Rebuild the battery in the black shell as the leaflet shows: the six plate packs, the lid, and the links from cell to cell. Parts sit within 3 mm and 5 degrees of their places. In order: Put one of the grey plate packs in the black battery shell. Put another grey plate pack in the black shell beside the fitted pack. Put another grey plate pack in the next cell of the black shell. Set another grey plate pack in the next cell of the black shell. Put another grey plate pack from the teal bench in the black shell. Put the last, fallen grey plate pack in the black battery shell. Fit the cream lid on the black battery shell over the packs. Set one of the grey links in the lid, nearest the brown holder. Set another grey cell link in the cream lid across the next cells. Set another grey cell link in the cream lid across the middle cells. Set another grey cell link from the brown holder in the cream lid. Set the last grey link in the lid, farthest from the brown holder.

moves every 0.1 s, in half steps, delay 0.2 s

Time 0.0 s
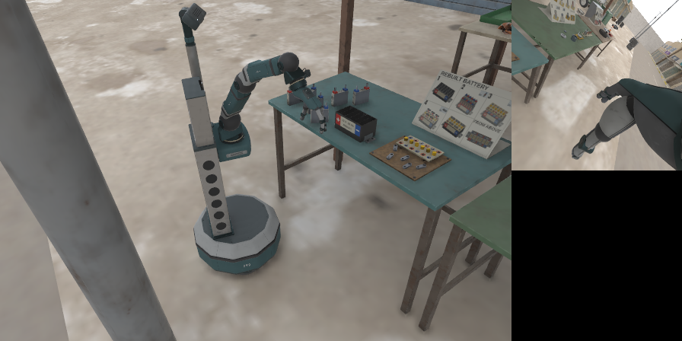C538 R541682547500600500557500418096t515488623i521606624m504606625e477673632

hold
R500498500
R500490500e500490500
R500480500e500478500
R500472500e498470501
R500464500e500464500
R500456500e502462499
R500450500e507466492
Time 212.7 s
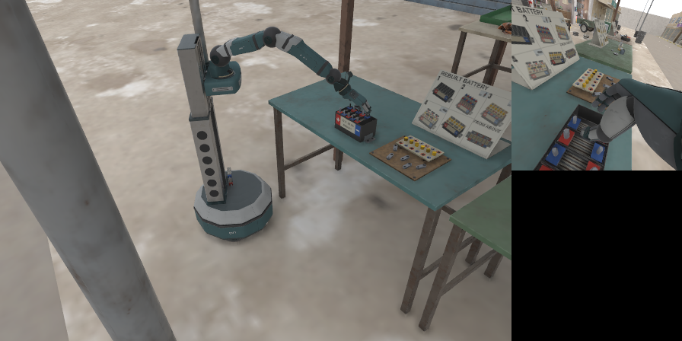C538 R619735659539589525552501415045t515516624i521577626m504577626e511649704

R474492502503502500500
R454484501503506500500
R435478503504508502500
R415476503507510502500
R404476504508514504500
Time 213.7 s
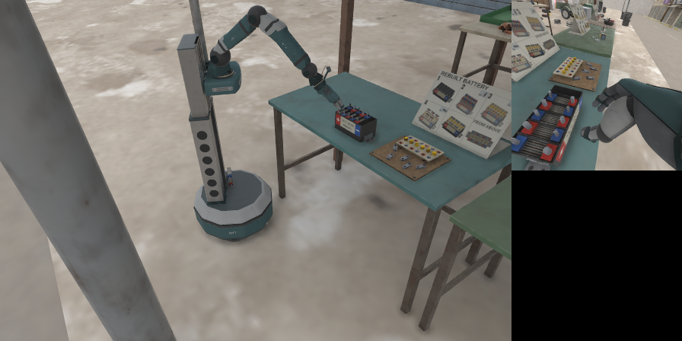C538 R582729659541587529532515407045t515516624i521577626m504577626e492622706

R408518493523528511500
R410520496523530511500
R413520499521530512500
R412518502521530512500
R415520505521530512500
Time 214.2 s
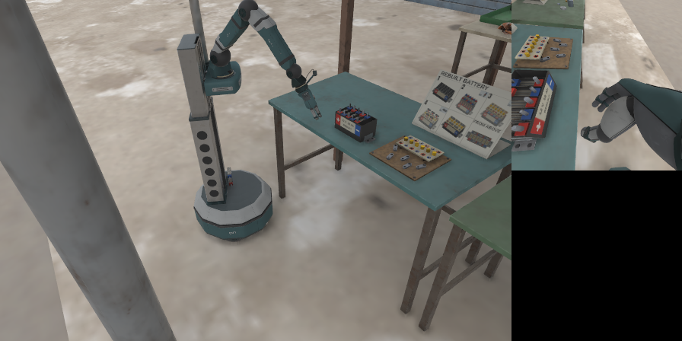C538 R559733659542584534507535406045t515516624i521577626m504577626e485616706

R420524509521530512500
R423528514521528512500
R430532519519528513500
R438538523519528513500
R445546530521528515500
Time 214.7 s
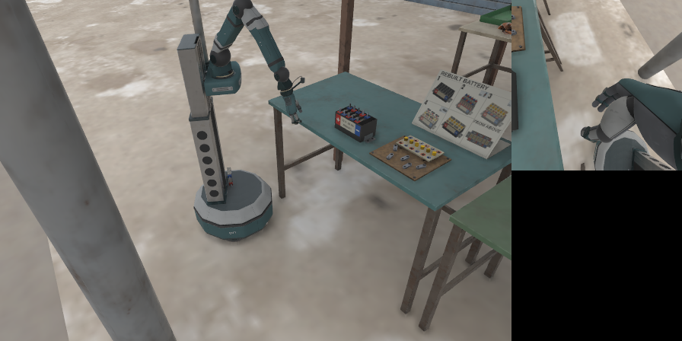C538 R536740663544581538474552419045t515516624i521577626m504577626e478613704

R452552535522528516500
R456556537520526517500
R459562539520524517500
R461564541519526519500
R461564541517526520500
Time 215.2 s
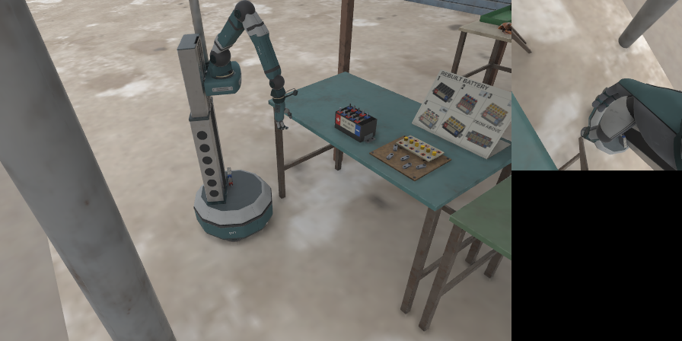C538 R523753672543580542450560438045t515516624i521577626m504577626e481616701

R462562540515526521500
R462562540515526521500
R459560542515524524500
R457560546513524525500
R452554553512522526500
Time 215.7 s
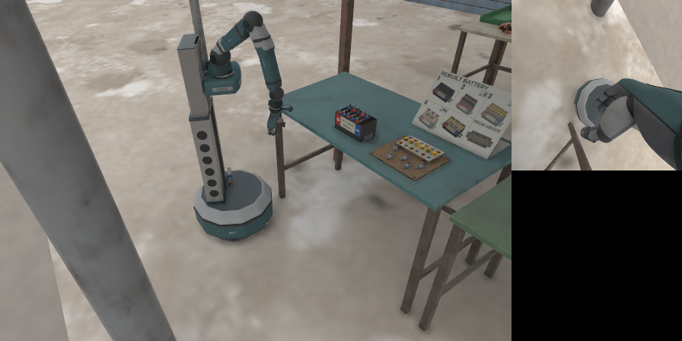C538 R512771683538581544425555463045t515516624i521577626m504577626e489627695

R445548560512520526500
R438538568509518526500
R433528571508514524500
R430520574508510524500
R429512572508506521500
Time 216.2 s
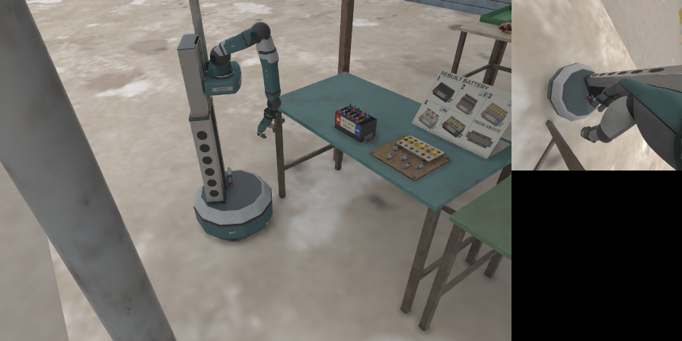C538 R494785702526585547408536486045t515516624i521577626m504577626e498641691

R426510571507504520500
R424510568505506521500
R422510567505506524500
R421508565505504524500
R419508562504504522500
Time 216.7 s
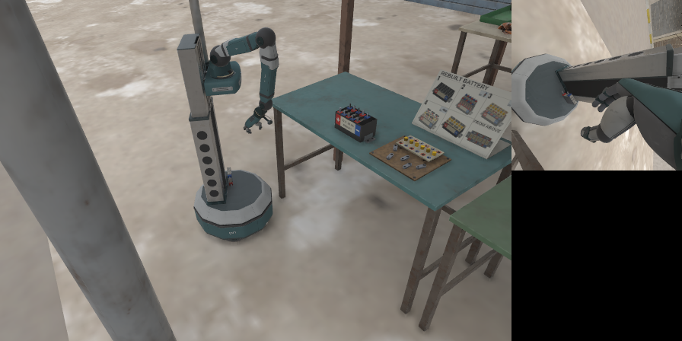C538 R475788719513586550402519493045t515516624i521577626m504577626e503647693

R418510557503504520500
R425508550503504520500
R436506542501502519500
R456506527499502513500
R473504517500500507500
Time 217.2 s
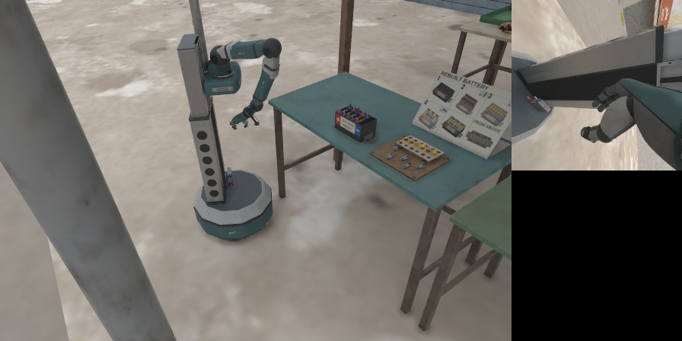C538 R452790736496585552400498497045t515516624i521577626m504577626e511662695

R488500507501500504500
hold
R500500500
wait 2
R500504500
R500510500e499510498
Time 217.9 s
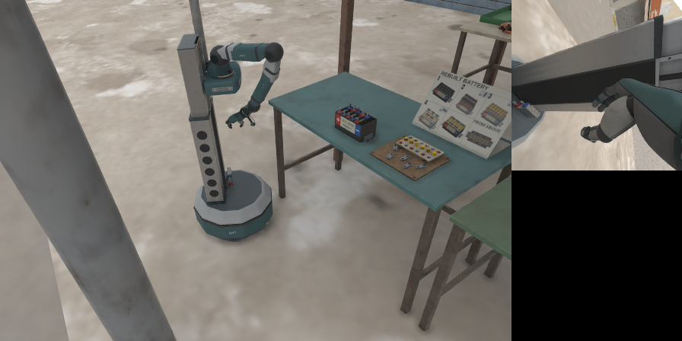C538 R448791738493585552400494497045t515516624i521577626m504577626e512666696

R500516500e499516498
R500522500e500522500
R500530500e500530500
R500538500e500536500
R500542500e500542500
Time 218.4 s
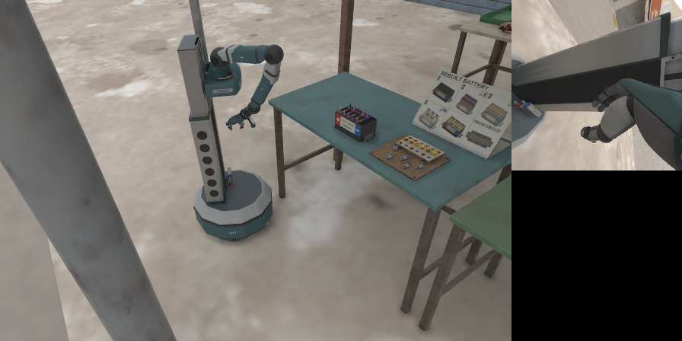C538 R448794738493585552400494497045t515516624i521577626m504577626e512669696

R500546500e500546500
R500550500e502550499
R500548500e502548499
R500538500e500538500
R500536500e500534500
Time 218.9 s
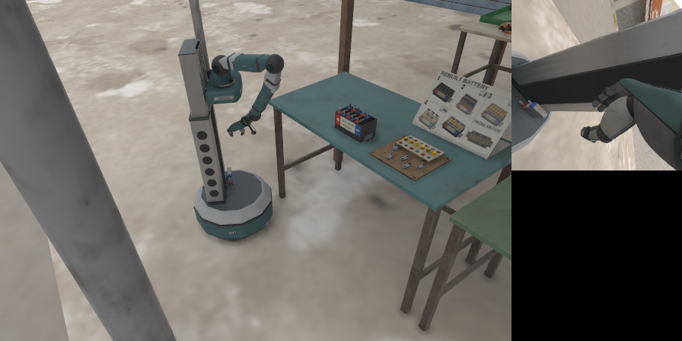C538 R448807738493585552400494497045t515516624i521577626m504577626e512682696

R500542500e500540500
R500544500e500542500
R502542499e500542500
R500538500e500538500
R500536500e500536500
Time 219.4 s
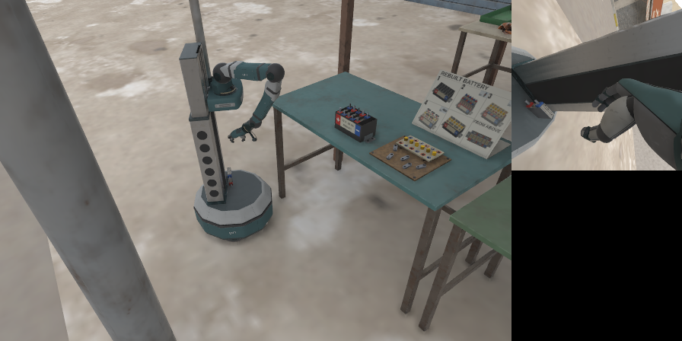C538 R448820738493585552400494497045t515516624i521577626m504577626e512696696

R500536500e500536500
R500534500e500534500
R500532500e500532500
R500530500e499530498
R500534500e500534500
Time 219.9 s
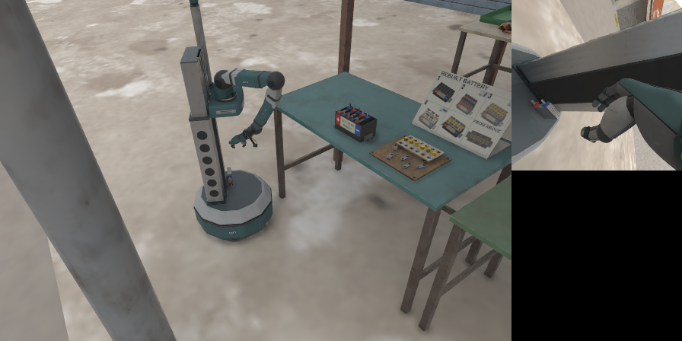C538 R448829738493585552400494497045t515516624i521577626m504577626e512704696

R500534500e500534500
R500532500e500532500
R500530500e500530500
R500530500e500530500
R500530500e500530500
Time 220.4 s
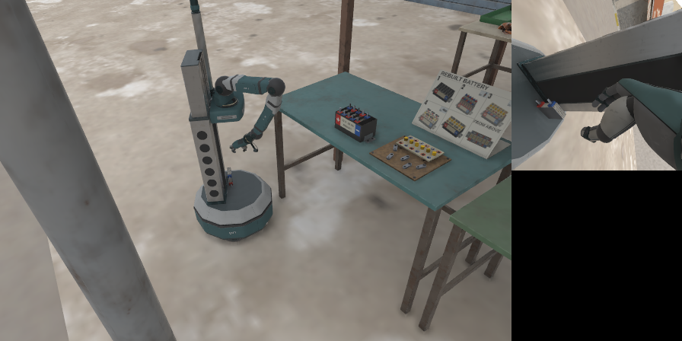C538 R448838738493585552400494497045t515516624i521577626m504577626e512714696

R500530500e500530500
R500530500e500530500
R500530500e500530500
R500530500e499530498
R500530500e499530498
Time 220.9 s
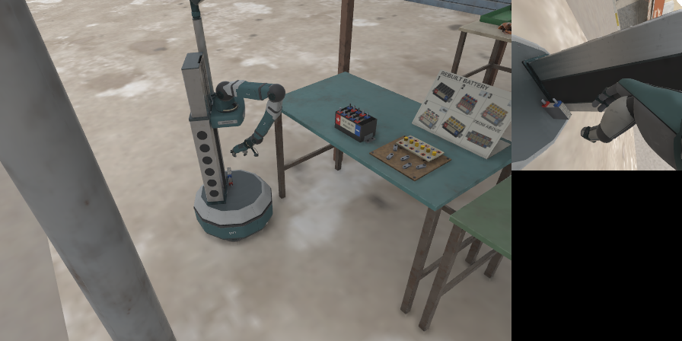C538 R448846738493585552400494497045t515516624i521577626m504577626e512721696

R500530500e500530500
R500528500e498530501
R500534500e500534500
R500534500e500534500
R500532500e500532500
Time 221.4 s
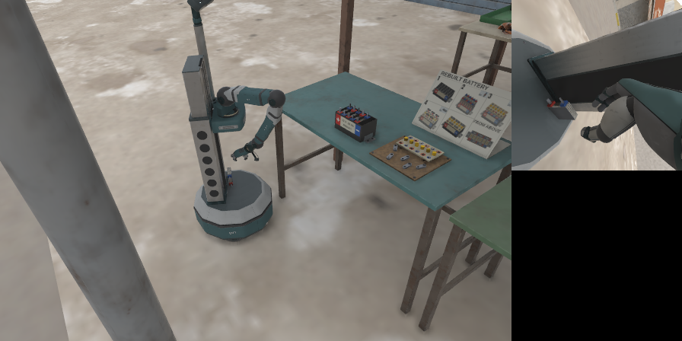C538 R448854738493585552400494497045t515516624i521577626m504577626e512729696

R500532500e500532500
R500532500e500532500
R500530500e500530500
R500530500e500530500
R500530500e499530498
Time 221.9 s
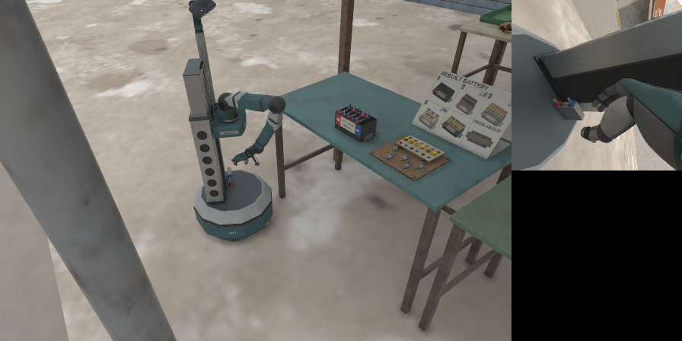C538 R448864738493585552400494497045t515516624i521577626m504577626e512739696

R500532500e499532498
R500532500e500532500
R500532500e500532500
R500532500e500532500
R500532500e500532500
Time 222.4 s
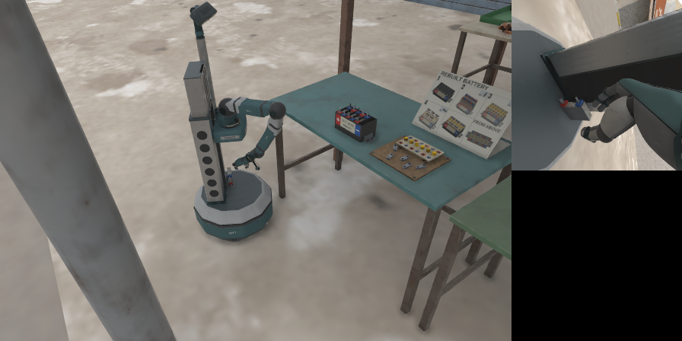C538 R448873738493585552400494497045t515516624i521577626m504577626e512749696

R500530500e500530500
R500526500e498526501
R500520500e497520502
R500514500
hold
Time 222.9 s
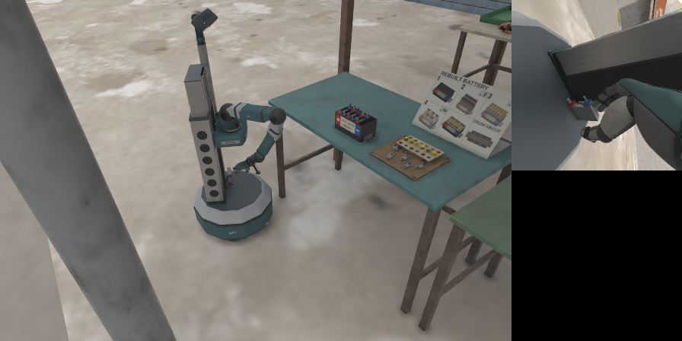C538 R448881738493585552400494497045t515516624i521577626m504577626e512756696

hold
hold
hold
R500508500502498499500t500491500i500509500m501509500
R501516502502496499500t500479500i500521500m501520500
